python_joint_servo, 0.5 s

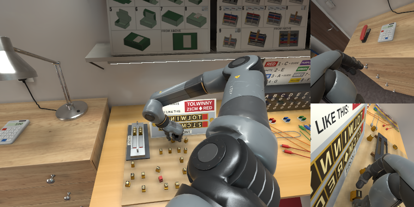R joints 45 99 -77 103 -99 90 -19, 325 -484 913, 0 0 -100, -79 -62 0, 9, tips 17 28 123, 25 64 125, 6 43 75, -13 40 67. L joints 43 56 -20 124 51 -99 50, 569 208 1183, 0 0 -100, -100 0 0, 96, tips 17 13 122, 29 -106 123, 6 -107 125, -18 -107 121. Torso joints 724. Base. Head -51 38. Camera 105 -68 1492, 50 -61 -61, -78 -63 0
right.servo_j([0.787, 1.721, -1.344, 1.796, -1.731, 1.568, -0.338])
right.gripper.move(0.009)
right.move_thumb(0.017, 0.028, 0.123)
right.move_index(0.025, 0.064, 0.125)
right.move_middle(0.006, 0.043, 0.075)
right.move_ring(-0.013, 0.040, 0.067)
left.servo_j([0.742, 0.977, -0.356, 2.157, 0.890, -1.733, 0.874])
left.gripper.move(0.096)
left.move_thumb(0.017, 0.013, 0.122)
left.move_index(0.029, -0.106, 0.123)
left.move_middle(0.006, -0.107, 0.125)
left.move_ring(-0.018, -0.107, 0.121)
torso.move(0.724)
base.move(0.000, 0.000, 0.000)
head.move(-0.888, 0.656)

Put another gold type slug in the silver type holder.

right.servo_j([0.782, 1.714, -1.346, 1.796, -1.739, 1.562, -0.327])
right.gripper.move(0.004)
right.move_thumb(0.017, 0.032, 0.123)
right.move_index(0.024, 0.060, 0.125)
head.move(-0.886, 0.656)
